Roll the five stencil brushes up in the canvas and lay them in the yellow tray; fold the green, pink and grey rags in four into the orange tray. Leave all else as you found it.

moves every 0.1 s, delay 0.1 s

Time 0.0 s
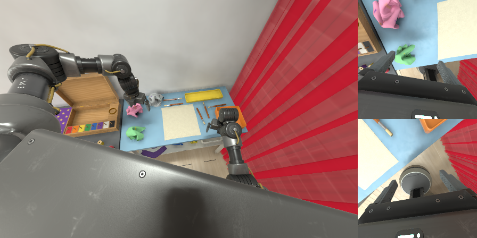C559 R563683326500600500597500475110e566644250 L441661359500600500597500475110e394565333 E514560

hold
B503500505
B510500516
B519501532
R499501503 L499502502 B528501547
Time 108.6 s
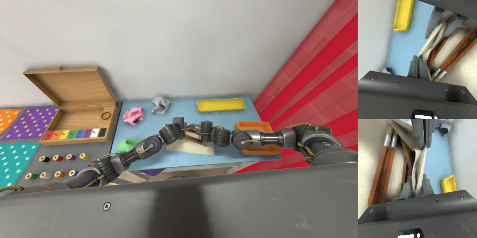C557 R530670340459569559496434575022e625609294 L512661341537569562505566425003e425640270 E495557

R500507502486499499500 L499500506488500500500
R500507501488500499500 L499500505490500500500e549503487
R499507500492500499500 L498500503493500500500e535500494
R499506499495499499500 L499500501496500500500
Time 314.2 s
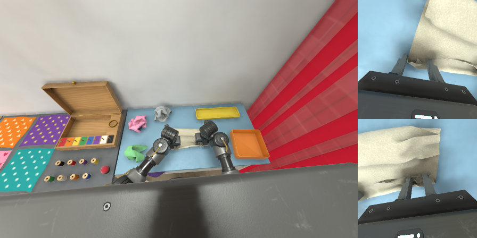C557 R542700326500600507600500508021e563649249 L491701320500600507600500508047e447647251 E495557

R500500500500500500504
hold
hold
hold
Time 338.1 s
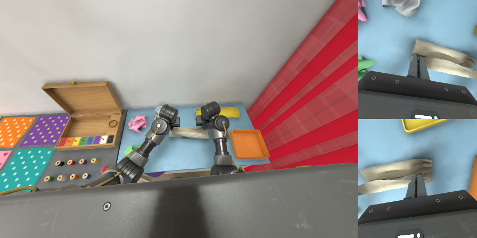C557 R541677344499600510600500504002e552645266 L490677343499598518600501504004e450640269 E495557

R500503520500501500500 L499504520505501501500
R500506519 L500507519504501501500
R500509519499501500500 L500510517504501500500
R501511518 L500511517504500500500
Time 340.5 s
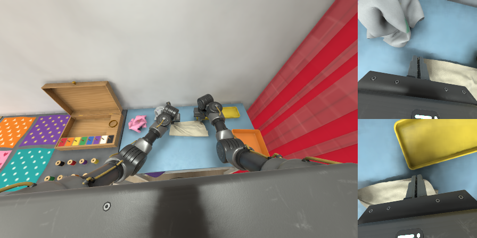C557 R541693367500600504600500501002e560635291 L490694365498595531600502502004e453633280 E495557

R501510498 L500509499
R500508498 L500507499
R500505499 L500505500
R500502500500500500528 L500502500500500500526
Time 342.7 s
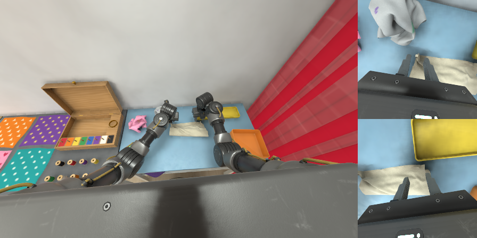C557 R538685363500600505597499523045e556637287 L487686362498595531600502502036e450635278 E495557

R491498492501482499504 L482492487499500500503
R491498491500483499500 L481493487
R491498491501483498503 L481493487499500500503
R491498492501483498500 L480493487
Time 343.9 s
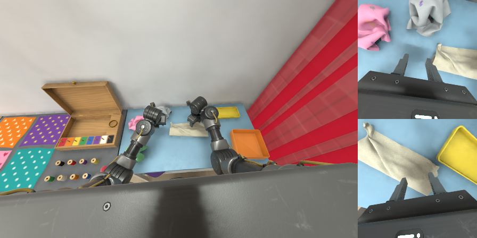C557 R529684356502600509569493572055e553640280 L469678350497596529600502502045e438643265 E495557

Re506502496
R499500498500498500504 L497499498500500499503
R496499496501491499500 L491496493
R492498493501485499507 L484494488499500500503
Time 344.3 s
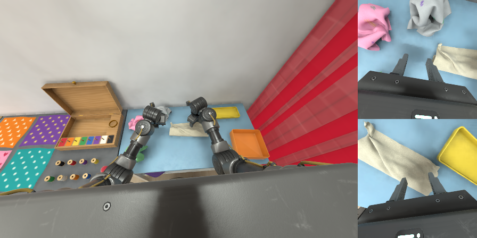C557 R529684355501600509567493574059e555641279 L468678349498596529600501502048e439643264 E495557

R490497491501483499500 L480493486
R490497491501483499503e500503493 L480493486500500500503
R491498492501482498500e501503493 L480493486
R491499492501482498504 L480493487499500500503
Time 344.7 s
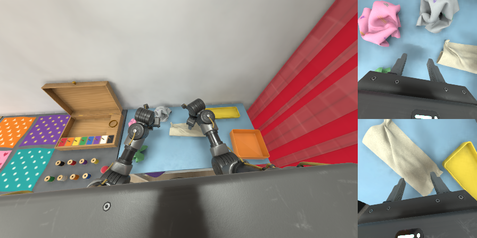C557 R525683352501599511547490588065e554642276 L460675344498596529600501501054e436645259 E495557

R491498492501482499500 L481493487
R490498492501483499503 L482493487499500501503e500503487
R490498491501483499500 L482494487e500503488
R491498492501484499500 L484494489e499502490
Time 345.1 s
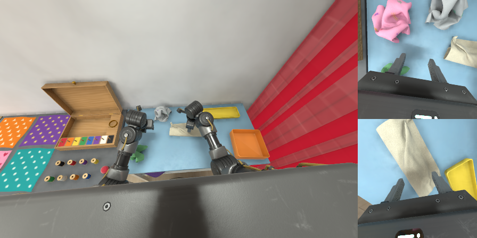C557 R521682348500599513522488597072e553643273 L452672338498596528600502501060e435647253 E495557

R493498493501486499500 L487495492e499502493
R494499495501489499500 L491497494e499501495
R497500497500493499500 L496499496e499501497
R499500499500496500503 L498499499e499500499
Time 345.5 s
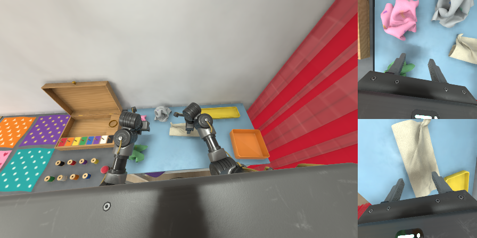C557 R518681346499599514503486599072e552643271 L447670334498596528600502501060e435648249 E495557

R499500499 L499499500
hold
hold
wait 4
R500502500499500500500
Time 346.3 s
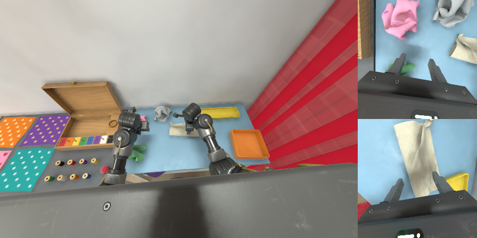C557 R518681345499599514501486599075e551643271 L447670334498596528600502501060e435648249 E495557

R500507500497500499500
R500513500496501499500
R500518500495501500500
R500520501495501500500
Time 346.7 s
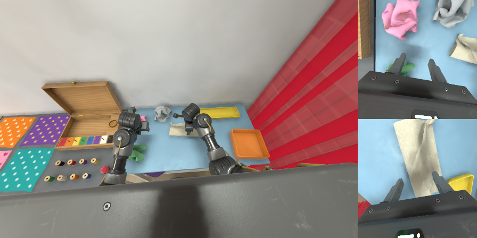C557 R518685345500600509502491600075e551643272 L447670334498596528600502501060e435648249 E495557

R499520501495501500500
R500519500496501500500
R500516499
R500514500
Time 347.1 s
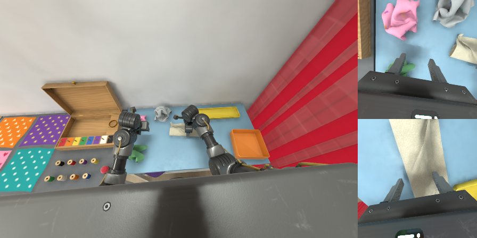C557 R518694345500600503503497600075e551642275 L447670334498596528600502501060e435648249 E495557

R500513500500500500500
R501513500
R501512500
R500509500
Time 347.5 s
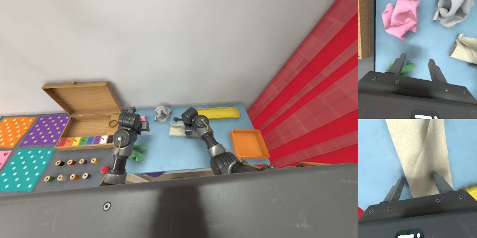C557 R518699346500600503503497600075e553642276 L447670334498596528600502501060e435648249 E495557

R499505500
R499502500
R500501500
hold
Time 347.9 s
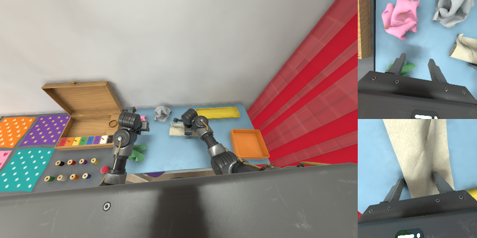C557 R518702346500600503503497600075e554642277 L447670334498596528600502501060e435648249 E495557

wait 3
R500500499500500500493
hold
R500500500
hold
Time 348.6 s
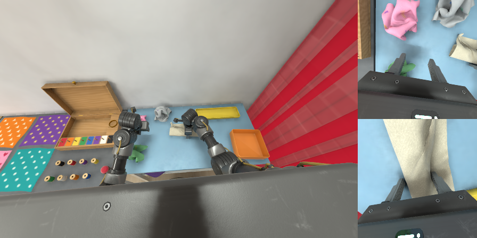C557 R518702345500600503503497600068e554642276 L447670334498596528600502501060e435648249 E495557

R500500500500500500495
hold
hold
hold
R500500500500500500494
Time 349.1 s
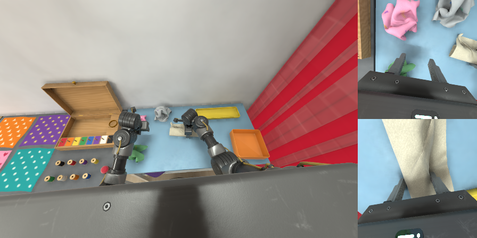C557 R518702346500600503503497600063e554642277 L447670334498596528600502501060e435648249 E495557

hold
hold
hold
R500500500500500500492
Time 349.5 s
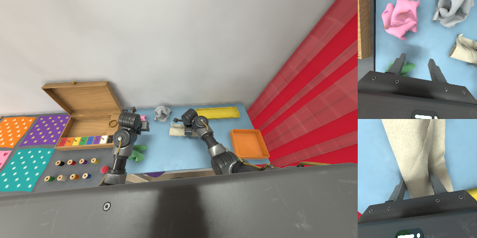C557 R518702346500600503503497600058e554642277 L447670334498596528600502501060e435648249 E495557

hold
hold
hold
R500500500500500500496
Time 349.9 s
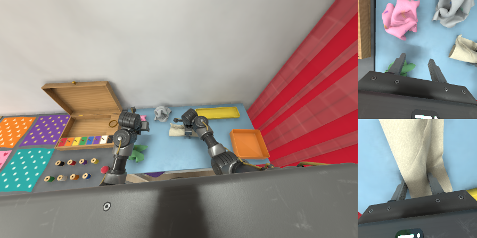C557 R518702346500600503503497600050e554642276 L447670334498596528600502501060e435648249 E495557

hold
hold
hold
R500500500500500500494
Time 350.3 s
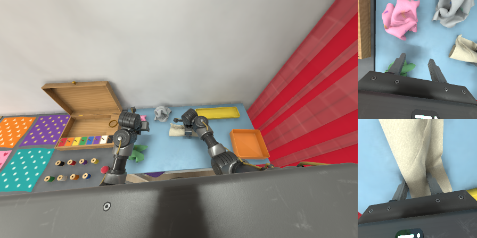C557 R518702346500600503503497600046e554642277 L447670334498596528600502501060e435648249 E495557

hold
hold
hold
R500500500500500500494
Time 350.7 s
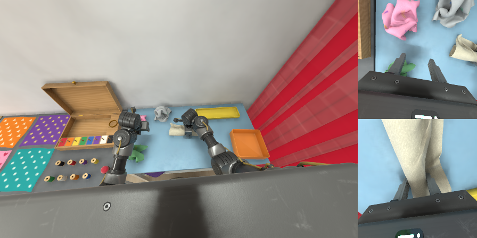C557 R518702346500600503503497600042e554642277 L447670334498596528600502501060e435648249 E495557

hold
R500501499499500500490
hold
hold
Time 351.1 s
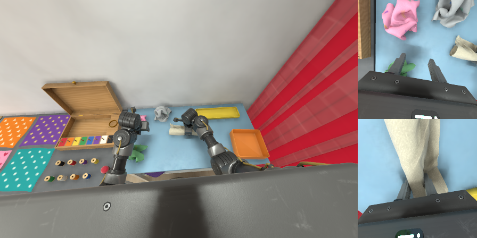C557 R518701346500600502503498600031e553642277 L447670335498596528600502501060e435648249 E495557

hold
hold
R500502500500500500510
hold
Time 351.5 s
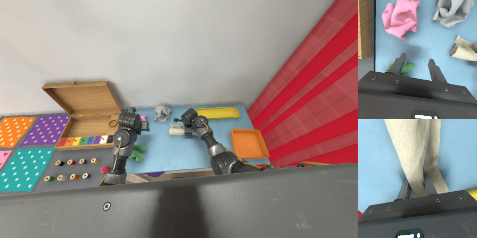C557 R518701346500600502503498600031e553642277 L447670334498596528600502501060e435648249 E495557

hold
hold
R501500500500500500490 L500500500
R500499500500500500490
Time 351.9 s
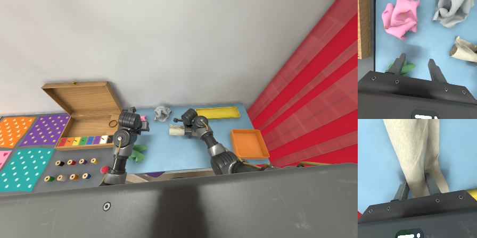C557 R518702345500600502503498600041e553642277 L447670334498596528600502501060e435648249 E495557

hold
R500500500
hold
hold
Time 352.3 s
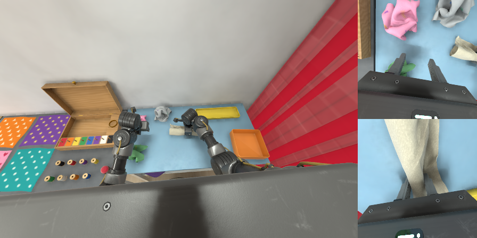C557 R518702346500600502503498600032e553642277 L447670334498596528600502501060e435648249 E495557

hold
R500500500500500500494
hold
hold
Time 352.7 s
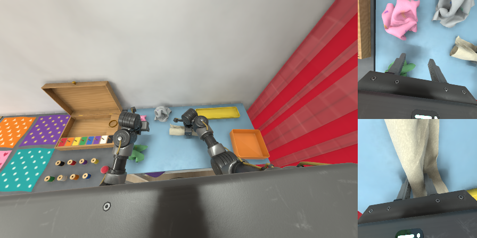C557 R518702346500600502503498600032e553642277 L447670334498596528600502501060e435648249 E495557

hold
hold
hold
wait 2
R500500500501500500500
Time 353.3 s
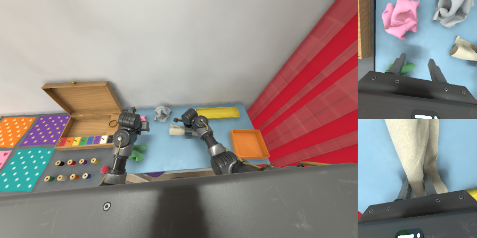C557 R518701346500600502503498600030e553642277 L447670334498596528600502501060e435648249 E495557

R500499500
R500497500502500500500
R500495500503500500500
R500494500503500500500
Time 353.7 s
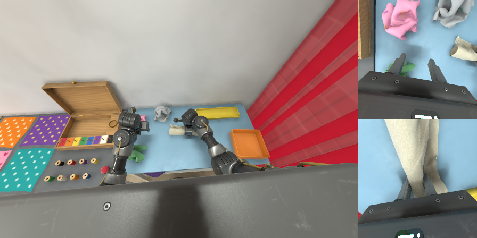C557 R518701346500600504503496600030e554642276 L447670334498596528600502501060e435648249 E495557

R500494501503500500500
R500493501504500501500
R500493501504500501490
R500494500503500500500
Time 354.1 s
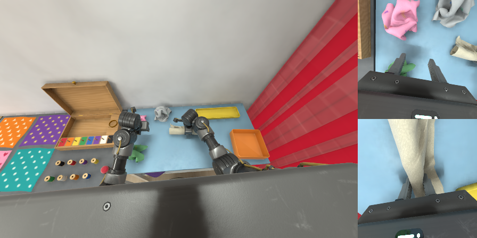C557 R518698346499600509503491600027e556643274 L447670334498596528600502501060e435648249 E495557

R500496500502500500504
hold
hold
R500500500
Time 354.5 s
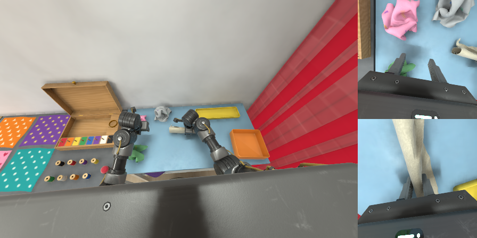C557 R518697346499599512503488599028e557643273 L447670334498596528600502501060e435648249 E495557

hold
hold
hold
hold
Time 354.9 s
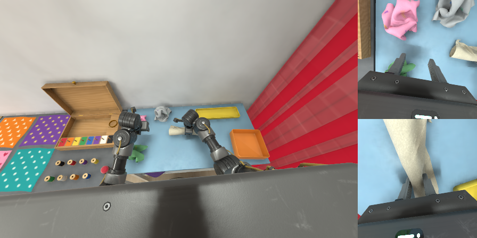C557 R518697346499599512503488599028e557643273 L447670334498596528600502501060e435648249 E495557

hold
hold
hold
hold
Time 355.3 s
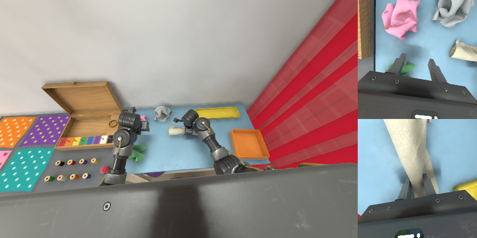C557 R518697346499599512503488599028e557643273 L447670334498596528600502501060e435648249 E495557

hold
R500500500500500500497
R500500500500500500509
hold
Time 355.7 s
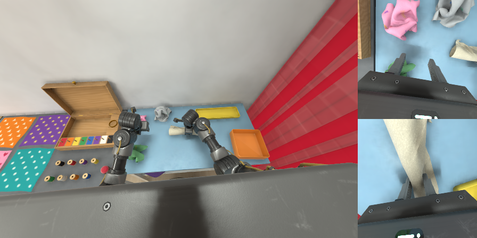C557 R518697346499599512503488599028e557643273 L447670334498596528600502501060e435648249 E495557

hold
hold
hold
hold
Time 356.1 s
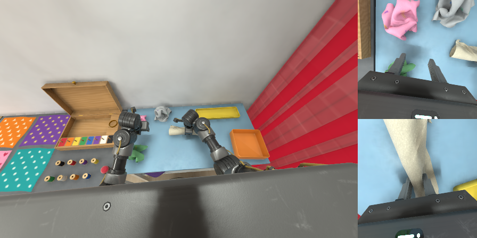C557 R518697346499599512503488599027e557643273 L447670334498596528600502501060e435648249 E495557

hold
hold
hold
hold
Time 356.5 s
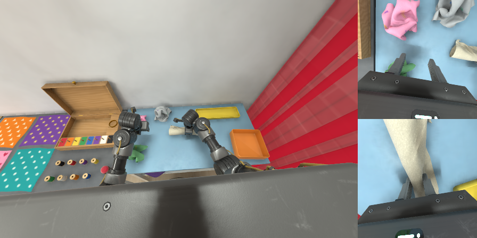C557 R518697346499599512503488599027e557643273 L447670334498596528600502501060e435648249 E495557

hold
hold
hold
hold
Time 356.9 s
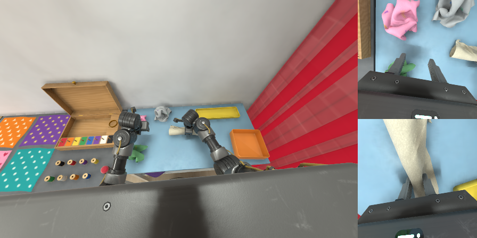C557 R518697346499599512503488599027e557643273 L447670334498596528600502501060e435648249 E495557

hold
hold
hold
hold
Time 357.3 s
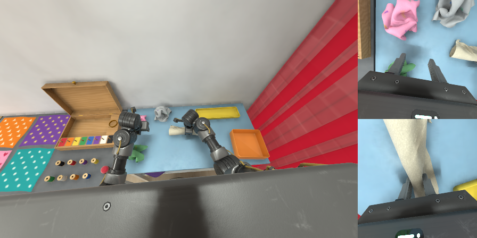C557 R518697346499599512503488599027e557643273 L447670334498596528600502501060e435648249 E495557

hold
hold
hold
hold
hold
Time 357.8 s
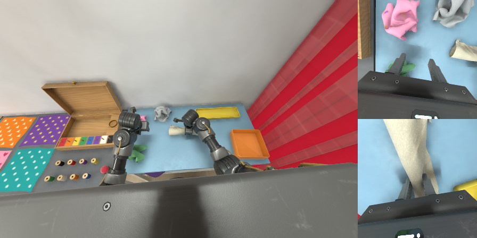C557 R518697346499599512503488599027e557643273 L447670334498596528600502501060e435648249 E495557

hold
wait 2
R500501500
R500503500
R500503500
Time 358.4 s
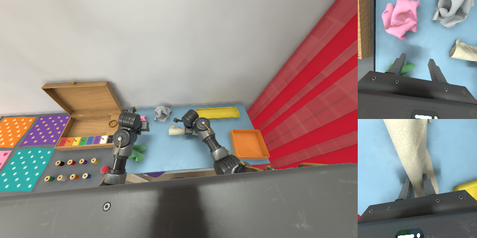C557 R518697346499599512503488599027e557643273 L447670334498596528600502501060e435648249 E495557

R500503500
hold
hold
hold
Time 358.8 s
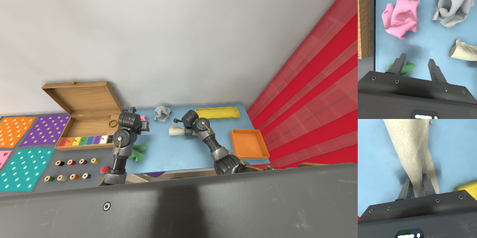C557 R518698346499599512503488599027e557643273 L447670334498596528600502501060e435648249 E495557

R501500500500500500496
hold
R500500500500500500496
R500501499500500500496
